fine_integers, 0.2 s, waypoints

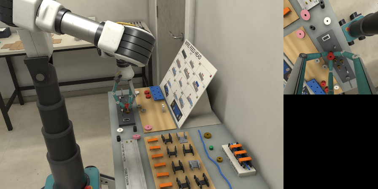R 340 -14 59, 0 0 -100, -53 85 0, 21, tips 0 -17 198, 14 9 199, -15 9 199. Camera 279 -1098 715, 11 87 -49, 99 -15 -5
34029,-1353,5912,8600,-30175,-31,2127,0,-1723,19838,1423,866,19862,-1495,853,19880

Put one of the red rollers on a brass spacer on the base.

33951,-1345,5423,8605,-30174,-29,643,0,-561,19468,-64,-60,19255,130,-56,19254
